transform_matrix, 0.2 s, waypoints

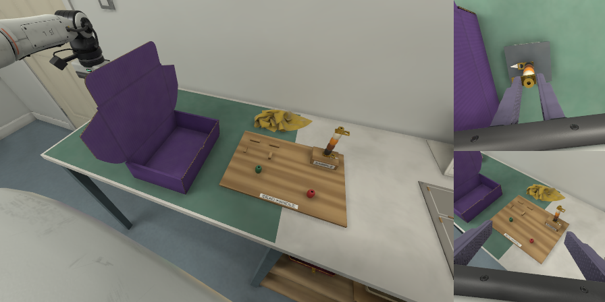R 397 -168 428, 57 52 -63, 61 -78 -9, 128. L 469 640 164, 0 0 -100, -13 99 0, 27. Base. Head 27 47. Camera 141 36 555, 61 31 -73, 45 -89 0
right matrix: 0.548 0.613 0.570 0.397 0.335 -0.785 0.522 -0.168 0.767 -0.095 -0.635 0.428; gripper: 0.128
left matrix: -0.991 -0.133 0.003 0.469 -0.133 0.991 0.002 0.640 -0.003 0.002 -1.000 0.164; gripper: 0.027
base: 0.000 0.000 0.000
head: 0.470 0.820

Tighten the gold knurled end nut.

right matrix: 0.548 0.613 0.570 0.397 0.335 -0.784 0.522 -0.167 0.767 -0.095 -0.635 0.428
left matrix: -0.990 -0.140 0.002 0.469 -0.140 0.990 0.001 0.641 -0.002 0.001 -1.000 0.164
head: 0.468 0.820
